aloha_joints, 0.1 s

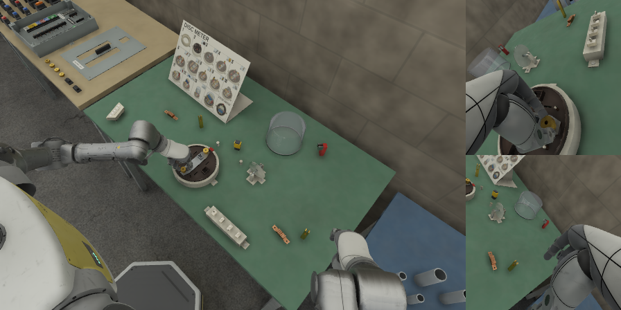R joints 32 105 -41 126 93 -37 7, 524 -439 312, 0 0 -100, 87 50 0, 54, tips 11 2 134, 16 99 135, 7 47 80, -11 43 71. L joints 14 38 -38 124 35 -69 7, 506 148 69, 1 0 -100, -68 74 0, 7, tips 16 -34 134, 17 -67 135, 7 -48 68, -11 -46 60. Torso joints 873. Base. Camera 229 -372 1044, 39 36 -84, 68 -73 1
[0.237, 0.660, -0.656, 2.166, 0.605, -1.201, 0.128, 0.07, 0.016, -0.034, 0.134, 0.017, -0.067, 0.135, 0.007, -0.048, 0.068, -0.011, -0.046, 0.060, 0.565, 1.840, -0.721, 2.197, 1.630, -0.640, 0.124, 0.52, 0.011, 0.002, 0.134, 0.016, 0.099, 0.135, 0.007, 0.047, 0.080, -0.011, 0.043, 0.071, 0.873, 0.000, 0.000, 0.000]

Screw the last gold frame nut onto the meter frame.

[0.410, 0.797, -0.720, 2.073, 1.112, -1.125, -0.384, 0.00, 0.014, -0.055, 0.127, 0.020, -0.048, 0.128, 0.007, -0.048, 0.068, -0.011, -0.045, 0.061, 0.566, 1.839, -0.720, 2.195, 1.634, -0.643, 0.121, 0.53, 0.011, 0.002, 0.134, 0.016, 0.099, 0.135, 0.007, 0.047, 0.080, -0.011, 0.043, 0.070, 0.872, 0.000, 0.000, 0.000]
